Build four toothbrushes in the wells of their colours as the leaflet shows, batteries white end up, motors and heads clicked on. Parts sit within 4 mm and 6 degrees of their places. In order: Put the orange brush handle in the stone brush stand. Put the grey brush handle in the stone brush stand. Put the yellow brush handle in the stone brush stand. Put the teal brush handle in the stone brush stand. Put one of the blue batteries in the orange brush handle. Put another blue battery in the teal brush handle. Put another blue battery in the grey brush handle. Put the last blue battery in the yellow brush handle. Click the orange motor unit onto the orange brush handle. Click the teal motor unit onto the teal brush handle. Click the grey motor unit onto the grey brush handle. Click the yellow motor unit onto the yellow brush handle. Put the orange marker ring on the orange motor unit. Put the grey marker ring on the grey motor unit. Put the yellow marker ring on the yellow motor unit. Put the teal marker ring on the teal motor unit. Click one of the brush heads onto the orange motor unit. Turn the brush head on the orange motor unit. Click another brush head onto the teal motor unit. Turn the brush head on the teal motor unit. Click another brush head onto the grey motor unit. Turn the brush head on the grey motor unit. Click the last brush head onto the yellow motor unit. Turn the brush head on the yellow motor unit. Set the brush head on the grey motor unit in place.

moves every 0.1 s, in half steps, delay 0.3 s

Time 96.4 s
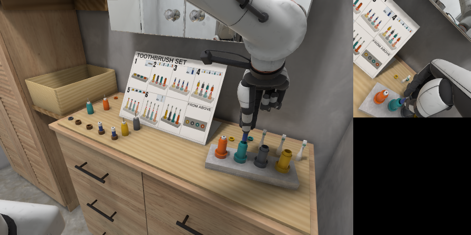C529 R553571372506600499539499592003t522553677i534575678m509578678r485560579l469559572e448474310

hold
hold
R494496500
hold
hold
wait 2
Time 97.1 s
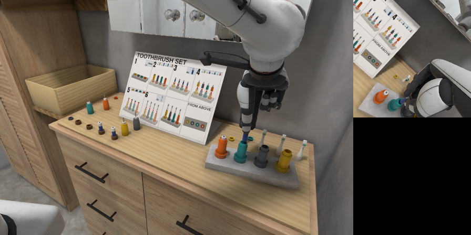C529 R552571372506600499540499592003t522553677i534575678m509578678r485560579l469559572e448473310

R498500500502500501500
R498504500
R500508500
R498508500
R498508499
R498508499
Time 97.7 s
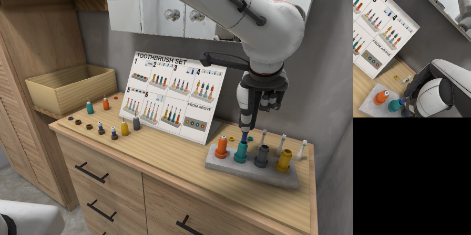C529 R552572373506600500540498592003t522553677i534575678m509578678r485560579l469559572e448474310

R498508499
R498508500
R498508500
R498508499
R496508499
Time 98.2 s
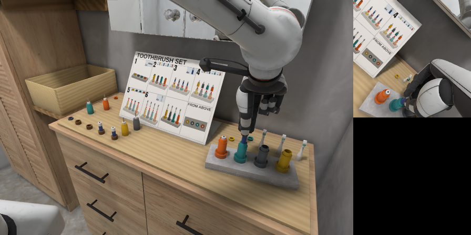C529 R552575373506600500540498592003t522553677i534575678m509578678r485560579l469559572e449474310

R498508499
R498508500
R498508500
R498508499
R498508499
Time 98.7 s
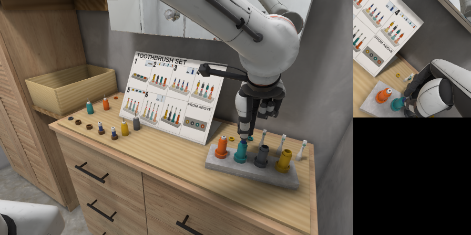C529 R552578373506600500540498592003t522553677i534575678m509578678r485560579l469559572e450474310

R498508499t501508498i499497499m499494498
R498508500
R498508500
R496506499
R496502499
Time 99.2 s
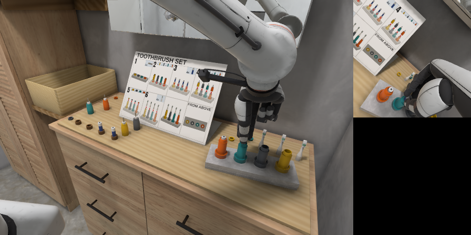C529 R552581373506600500540498592002t522552677i534575678m508578678r485560579l469559572e451475311

hold
hold
Rt500505498i500498499m500497498
Rt500501500i500499500m500499500
Rt500499500i500501500m500501500
Rt500499500i500502500m500502500
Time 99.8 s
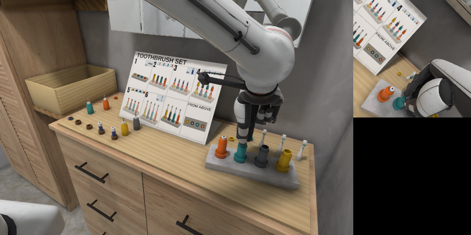C529 R552582373506600500540498592002t522553677i534575678m508577678r485560579l469559572e451475311

Rt500498500i500503500m500502500
Rt500497500i500503500m500503500
Rt500493500i499510500m500508500r500499502l501498503
Rt500491500i499513500m500511500r500499505l500499505
Rt500494500i500511500r501496507l501497508
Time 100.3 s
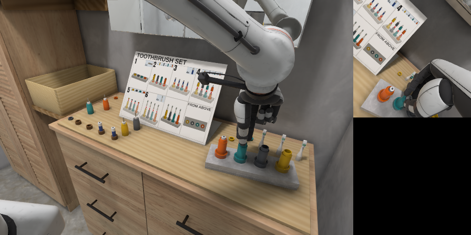C529 R552582373506600500540498592007t522550677i534577679m508580679r485560579l469559572e451475311

Rm501504500r500498508l501498507
Rr500500506l500500504
Rr500500506l501500502
R498494499r500500503l501500502
R498482499r500500503l501499503
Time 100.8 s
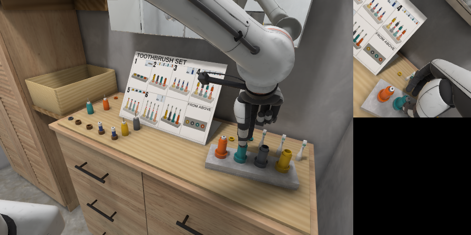C529 R552582373506600500540498592027t522542677i534590678m509591679r486557587l469556580e451475311

R496468501r500500502
R484452504500502500500
R464446511
R433452521500502502500
R406466530500504502500
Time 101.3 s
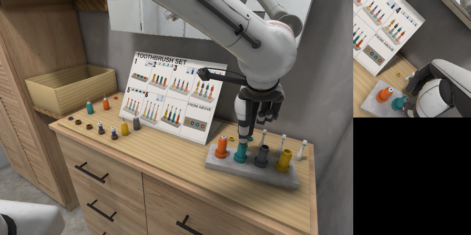C529 R552577373506600500540498592028t522542677i534591678m509591679r486557594l470556584e448474310

R395482532
R389494534499504502500
R393500533499506502500
R389500536500506502500
R391500533501506504500
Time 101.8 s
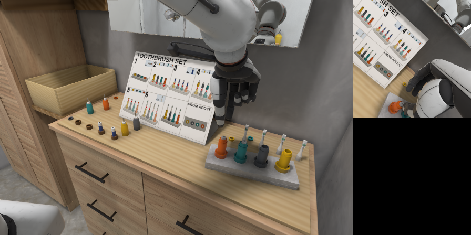C529 R533568379505600500543498590028t522542677i534591678m509591679r486557594l470556584e433467307

R393500533499506504500
R393502533499506502500
R393502535500508502500
R393502535501508504500
R391502535501508504500
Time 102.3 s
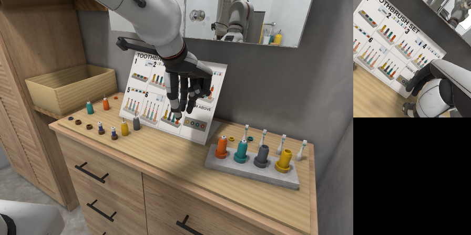C529 R504569388504600499548499588028t522542677i534591678m509591679r486557594l470556584e415463301

R393506535501508504500
R391508535501508504500
R393510535501508504500
R395514534501508504500
R393518535499506504500
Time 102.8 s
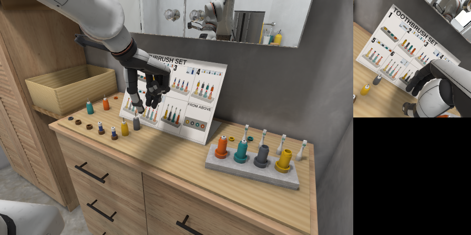C529 R475570398503600499555499584028t522542677i534591678m509591679r486557594l470556584e405463292

R398522536499506504500
R398532536
R407544533501504504500
R424558527501504504500
R445562518
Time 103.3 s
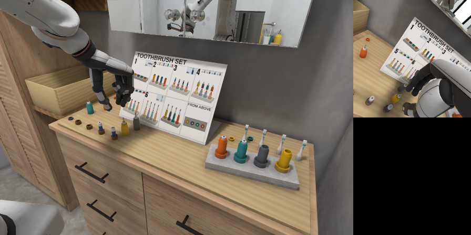C529 R446574408502600499560500580028t522542677i534591678m509591679r486557594l470556584e407463290

R471556509501502504500
R492536502
R500518498
hold
hold
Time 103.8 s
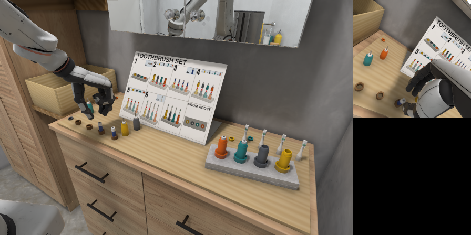C529 R428588415501600499562500578028t522542677i534591678m509591679r486557594l470556584e409463303

hold
hold
R504498499
R506500499
hold
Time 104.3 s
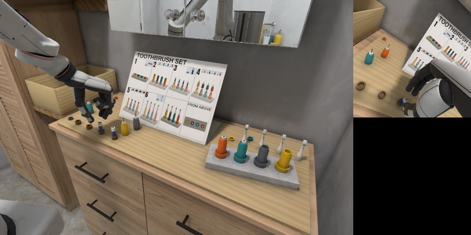C529 R428591415500600499562501578028t522542677i534591678m509591679r486557594l470556584e409464304

R501500498
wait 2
R500508500502500500500t500505500i500495500m500495500
R500518500504500499500t500506500i500494500m500494500
R500526498i500493500m500494500
R500526498t499505499i500493499m500493499
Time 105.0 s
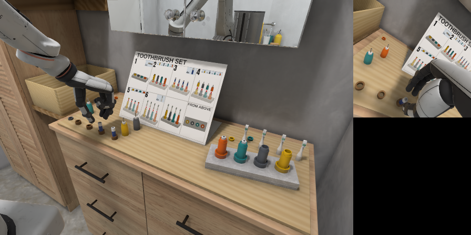C529 R429591415500600499562501578028t522542677i534591678m509591679r486557594l470556584e409464305

R500516498t499505500i500493500m500494500
Ri500494500m500494500
Rt500504500i500495500m500494500
Rt500502500i500494500m500494500
Rt501504499i499498499m499498499r500500499
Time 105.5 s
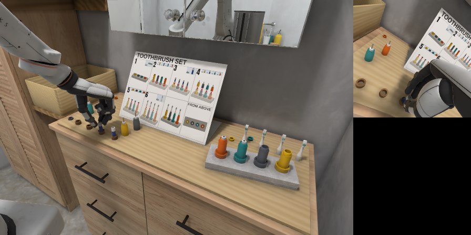C529 R429596415500600501562500578010t521550676i534581678m509581678r486557594l470556584e409464308

Rt501509497i499497498m499498497r500500496l501500496
hold
Ri499496499m500497499r500500496l501501496
Rt500505499i499495499r500500496l501501496
Rr500500496
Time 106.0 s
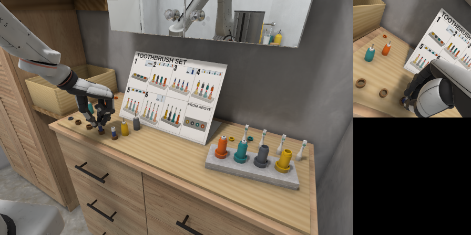C529 R429596415500600501562499578004t521552677i534577678m509577678r486557593l470556584e409464308

R502498500r500501496l500501497
R502490500r500501497l500501498
R501478498
R500464498t500507498r499502498l500500499
R501450498
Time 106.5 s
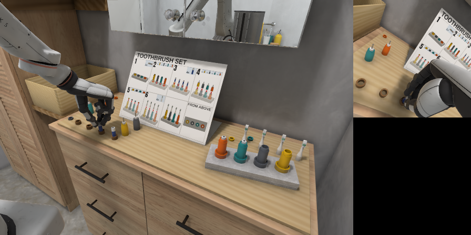C529 R429596415500600501562499578003t521552677i534577678m509577678r486557586l470557577e409464308

R507434496
R519422493498498500500
R546420484498496500500
R572430476500496500500t501508498r500501499l501501499
R592450471500496500500i499495498m500497498r500501498
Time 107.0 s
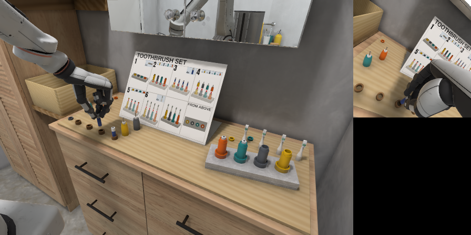C529 R429586415500600501562499578003t521552677i534576678m509577678r486559584l469558576e409463300

R601472467498494500500r500501497l500501498
R606486463500494498500r500501497l500501498
R608490463500494498500
R608492463500494498500t501508498l500500499
R607494465500494498500
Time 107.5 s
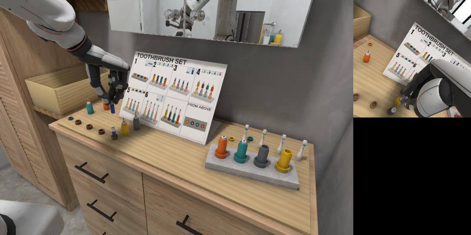C529 R449570408499600501559500581002t521553677i534576678m509577678r486560582l469559574e406464288

R608496463500494498500
R608496463500494498500
R606494463500494498500
R609494465499494496500
R607496465499494496500
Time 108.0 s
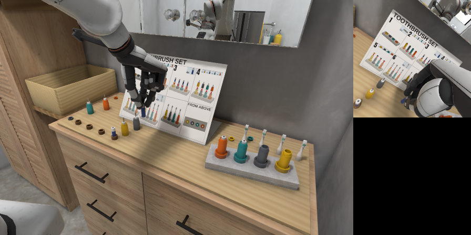C529 R478568398499600501554500584002t521553677i535576678m509577678r486561580l469559573e406463293

R606496463500494498500
R604496464500494498500
R608496463500494498500
R606496463500494498500
R605496466500494498500
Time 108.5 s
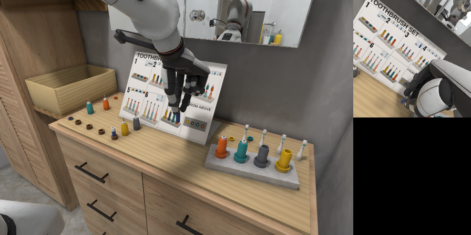C529 R506567388499600501549500587002t521553677i535576678m509577678r486561580l469559573e417464302

R605496466500496498500
R604498464500496498500
R604500464500496498500
R603502466501496498500
R597508468501496498500
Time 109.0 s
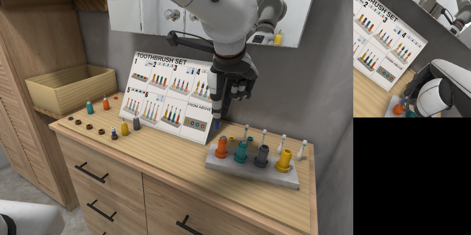C529 R536566378499600500544500590002t521553677i535576678m509577678r486561580l469559573e436468308

R583514471
R557522480500498498500
R528522489
R509514496
Rt501507498m500497500
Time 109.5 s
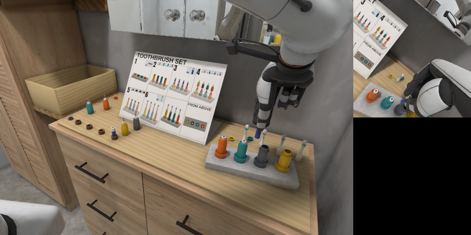C529 R563568369499600501540500591002t521553677i535576678m509577678r486561580l469559573e458479310

Rt501506498m500498499r500500501l501500501
Rl501499502
Rr500499502
hold
R494498501
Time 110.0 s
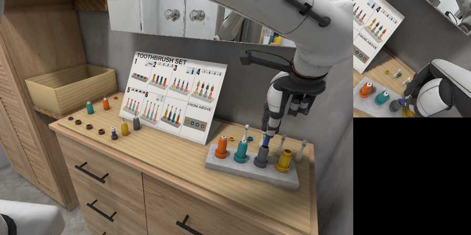C529 R567571367500600501540500592002t521553677i535576678m509577679r486561580l469559573e462482310

hold
hold
hold
hold
R498500499
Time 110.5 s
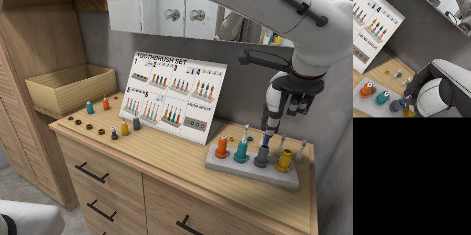C529 R567571368500600501540500592003t521553677i535576678m509577678r486560582l469558574e461482310

R500502498
R500506500
R498508500
R496510501
R498508499501500498500
R500508498
R498510499
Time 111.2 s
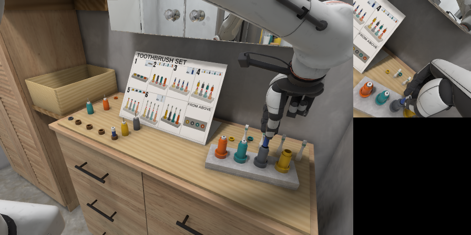C529 R567573368500600501540500592003t521553677i535576678m509577678r486560582l469558574e462482310

R496510501
R498510500
R498508499
R498508499
R498508500
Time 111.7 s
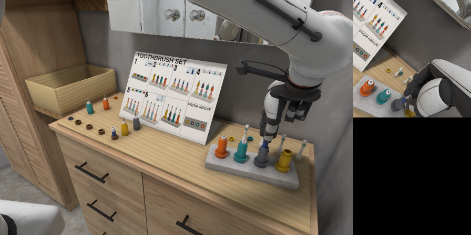C529 R567576368501600501540499592003t521553677i535576678m509577678r486560582l469558574e462483310

R498510500
R498510499
R498510499
R498510499
R498508500
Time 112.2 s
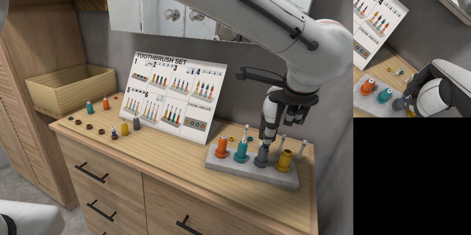C529 R567579368501600501540499592003t521553677i535576678m509577678r486560582l469558574e463483311

R498504500
hold
hold
R498498499t501505499i499497499m500498500r500500501l501500501
Rt500502500i500499500m500499500r500500501l500500501
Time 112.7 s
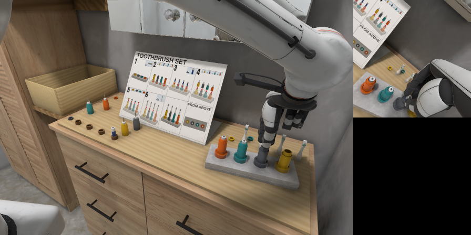C529 R567581368501600501540499592003t521553677i535576678m509577678r486560582l469558574e464484311

Rt500499500i500501500m500501500r500500499l500500499
Rt500499500i500501500r500500499l500500499
Rt500498500i500502500m500502500
Rt500497500i500502500m500503500
Rt500494500i500507500m500508500r500499502l500499502
Rt500490500i499512500m500512500r500497504
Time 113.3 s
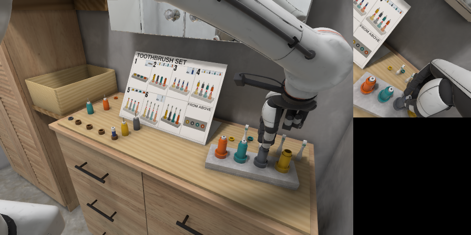C529 R567582368501600501540499592005t521551677i535578678m509578678r486559582l469558574e464484311

Rt501493500r500496505l502497505
Rt501497500m500505500r500497505l502497505
Rr500500503
Rr500500503l500500503
Rr500500503l500500502
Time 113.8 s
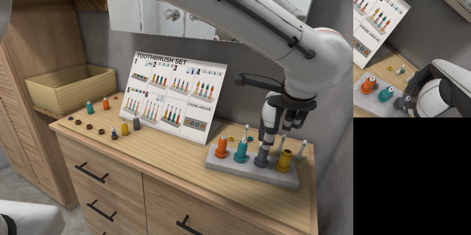C529 R567581368501600501540499592026t521542677i534589678m509590678r486556586l469556577e464484311

R498488500l500500502
R496476501r500501502l500500502
R488460503500496500500r499501502
R475452506500492500500l500501502
R444456514500488500500r500501502
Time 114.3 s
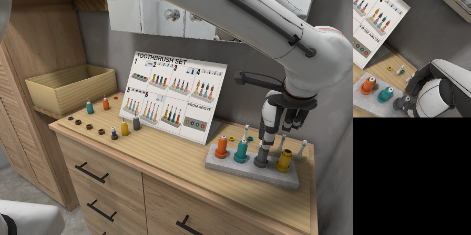C529 R567580368501600501540499592027t522542677i534591678m509591678r486555591l470554582e463484311

R413468524500486500500r500501501
R396486530498482500500
R394498531499480502500
R392506531500478502500
R394506531500478502500
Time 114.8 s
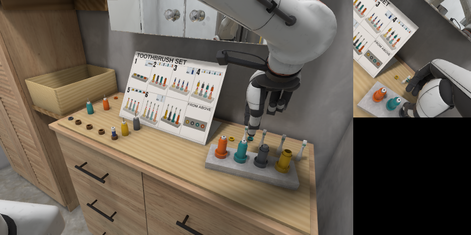C529 R553570372501600501531498595027t522542677i534591678m509591678r486557594l469555585e454477310

R390508531499476502500
R392508531499474502500
R390508531500474502500
R394506531500474502500
R394506531500474502500
